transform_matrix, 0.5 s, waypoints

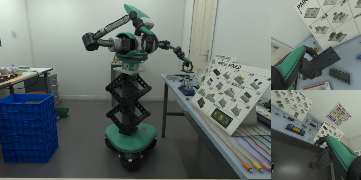R 332 -344 1125, 1 0 -100, 97 26 1, 68, tips 15 5 124, 23 88 125, 6 88 125, -10 40 66, -21 39 59. L 440 308 904, 3 3 -100, -80 -60 -4, 52, tips 14 -13 124, 23 -80 125, 6 -80 126, -10 -42 56, -22 -42 51. Base. Camera 841 -1438 1164, -47 84 -26, 87 49 2
right matrix: -0.261 0.965 0.007 0.332 0.965 0.261 0.001 -0.344 -0.001 0.007 -1.000 1.125; gripper: 0.068; thumb: 0.015 0.005 0.124; index: 0.023 0.088 0.125; middle: 0.006 0.088 0.125; ring: -0.010 0.040 0.066; little: -0.021 0.039 0.059
left matrix: 0.604 -0.796 0.028 0.440 -0.797 -0.604 0.025 0.308 -0.003 -0.038 -0.999 0.904; gripper: 0.052; thumb: 0.014 -0.013 0.124; index: 0.023 -0.080 0.125; middle: 0.006 -0.080 0.126; ring: -0.010 -0.042 0.056; little: -0.022 -0.042 0.051
base: 0.000 0.000 0.000

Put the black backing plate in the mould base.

right matrix: -0.262 0.965 0.008 0.331 0.965 0.262 0.002 -0.344 0.000 0.008 -1.000 1.125
left matrix: 0.554 -0.832 0.024 0.468 -0.832 -0.554 0.015 0.111 0.000 -0.028 -1.000 0.928; gripper: 0.037; thumb: 0.018 -0.050 0.114; index: 0.022 -0.059 0.121; middle: 0.006 -0.060 0.119; ring: -0.011 -0.043 0.056; little: -0.021 -0.041 0.051
